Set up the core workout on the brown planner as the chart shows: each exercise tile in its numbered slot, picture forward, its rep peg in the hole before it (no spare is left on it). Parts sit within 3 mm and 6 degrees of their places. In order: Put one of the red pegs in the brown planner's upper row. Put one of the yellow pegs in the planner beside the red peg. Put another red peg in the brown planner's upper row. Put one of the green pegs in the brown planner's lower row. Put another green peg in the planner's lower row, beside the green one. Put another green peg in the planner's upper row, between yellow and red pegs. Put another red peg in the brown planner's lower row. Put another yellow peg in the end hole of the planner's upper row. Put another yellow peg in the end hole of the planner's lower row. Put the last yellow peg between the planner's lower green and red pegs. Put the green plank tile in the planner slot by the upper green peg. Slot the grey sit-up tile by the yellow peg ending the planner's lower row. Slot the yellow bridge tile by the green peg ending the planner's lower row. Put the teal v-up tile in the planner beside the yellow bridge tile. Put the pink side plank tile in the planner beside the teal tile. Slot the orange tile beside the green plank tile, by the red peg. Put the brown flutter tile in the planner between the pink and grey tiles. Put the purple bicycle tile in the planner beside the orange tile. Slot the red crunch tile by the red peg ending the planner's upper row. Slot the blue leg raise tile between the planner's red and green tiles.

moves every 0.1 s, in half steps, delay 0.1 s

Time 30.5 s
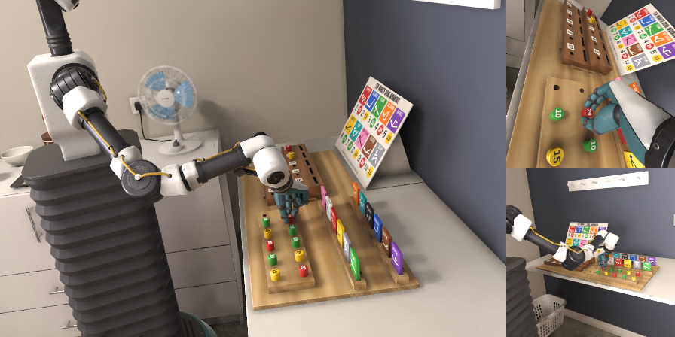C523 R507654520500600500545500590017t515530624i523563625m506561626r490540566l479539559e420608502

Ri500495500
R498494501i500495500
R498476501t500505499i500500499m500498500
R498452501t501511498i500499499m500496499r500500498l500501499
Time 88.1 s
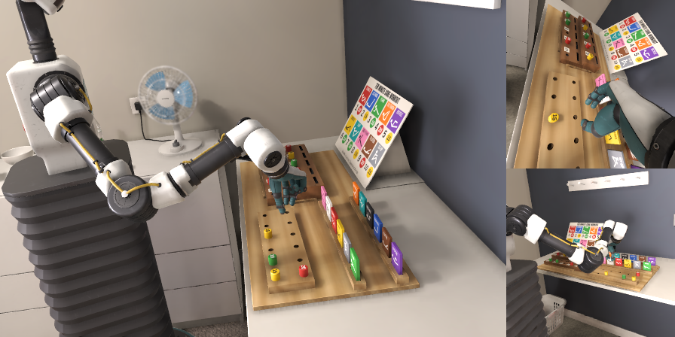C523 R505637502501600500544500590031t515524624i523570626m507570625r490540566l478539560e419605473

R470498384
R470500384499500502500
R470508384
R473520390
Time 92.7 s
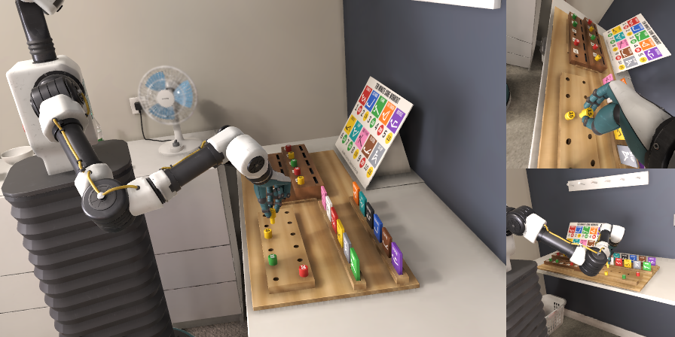C523 R496639506501600500545500589014t515531624i524559625m506561625r490541557l478541551e411605467

R501498623499500498500
R501498623
R501498623
R501500623
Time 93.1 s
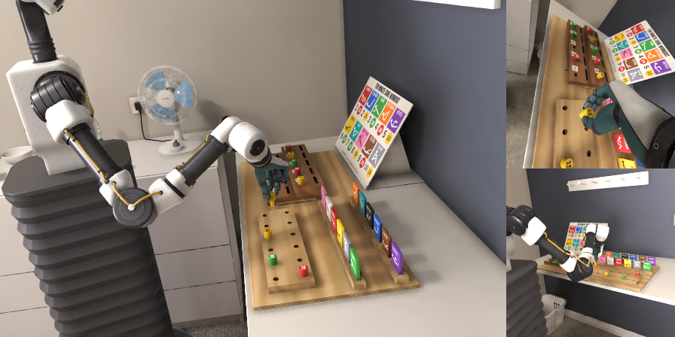C523 R497639531502600499545500589014t515531624i524559625m506561625r490542556l478541551e416620492

R501504623
R500506618
R499512598
R499520570
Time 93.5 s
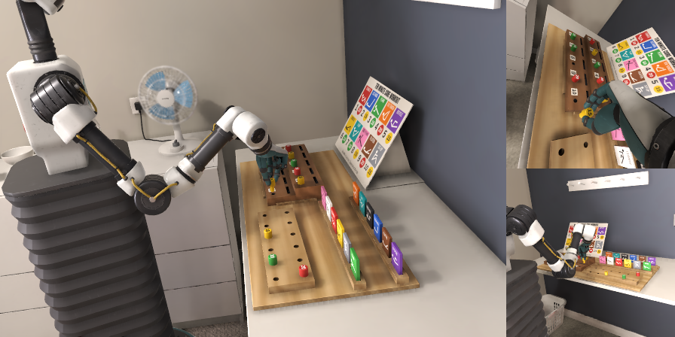C523 R498640556501600499545500589014t515531624i524559625m506561625r490542556l478541551e418625521

R498522537499500498500
R499518512
R498510499
R498506499
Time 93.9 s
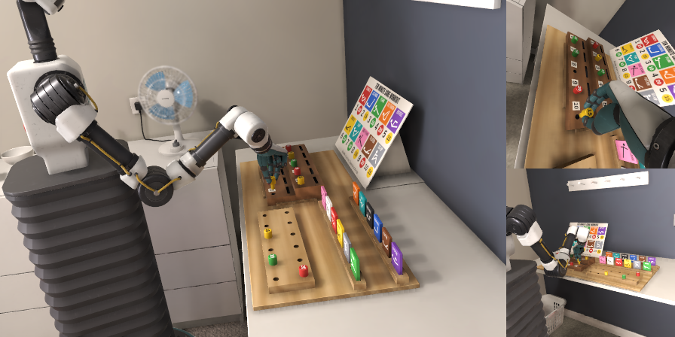C523 R498644565502600498545500590014t515531624i524559625m506561625r490542556l478541551e416625531

hold
hold
hold
hold
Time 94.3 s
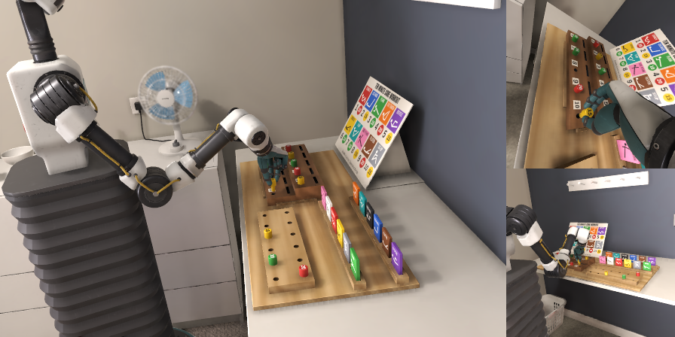C523 R498646565502600499545500589014t515531624i524559625m506561625r490542556l478541551e416625531

hold
hold
R496496499
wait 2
R498498501t499510498r499501500
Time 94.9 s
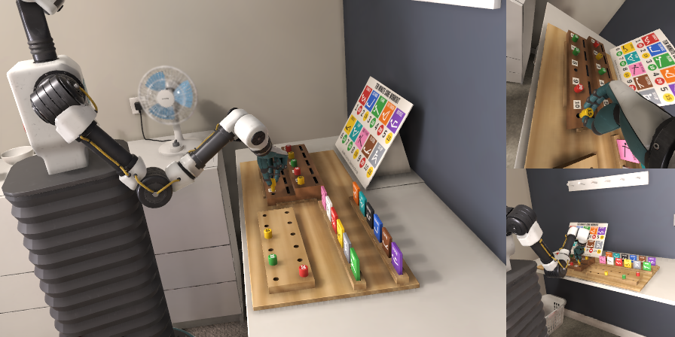C523 R498646564502600499545500589014t515531624i524559625m506561625r490542556l478541551e416625531

hold
hold
R498502501501500502500
R498508501
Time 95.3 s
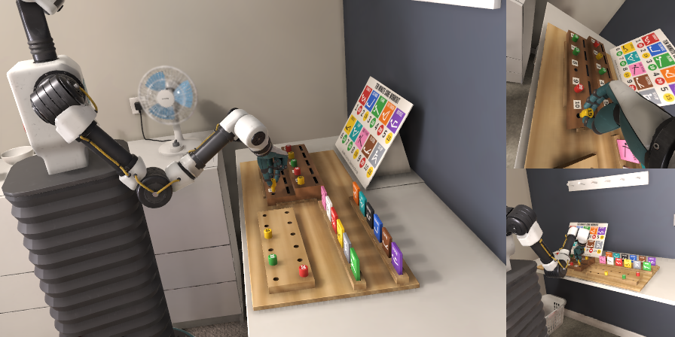C523 R498646565502600499545500590014t514531624i524559625m506561625r490543556l478541551e416625531

R498514501t502510497i499495499m500494498
R498516501
R498510501
hold
